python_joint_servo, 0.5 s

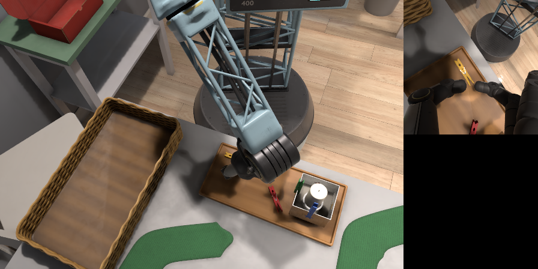R joints 36 57 46 105 -48 68 -86, 599 -69 37, -40 -13 -91, -51 86 10, 15, tips 0 -21 158, 30 122 159, 0 18 160, -30 123 159. Torso joints 511. Camera 1000 -106 889, -49 -9 -87, -3 100 -9
arm.servo_j([0.634, 0.995, 0.800, 1.835, -0.836, 1.193, -1.501])
arm.gripper.move(0.015)
arm.move_thumb(0.000, -0.021, 0.158)
arm.move_index(0.030, 0.122, 0.159)
arm.move_middle(0.000, 0.018, 0.160)
arm.move_ring(-0.030, 0.123, 0.159)
torso.move(0.511)

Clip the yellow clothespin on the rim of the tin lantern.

arm.servo_j([0.523, 1.003, 0.787, 1.872, -1.048, 1.286, -1.734])
arm.move_index(0.030, 0.125, 0.156)
arm.move_ring(-0.030, 0.125, 0.156)
torso.move(0.512)
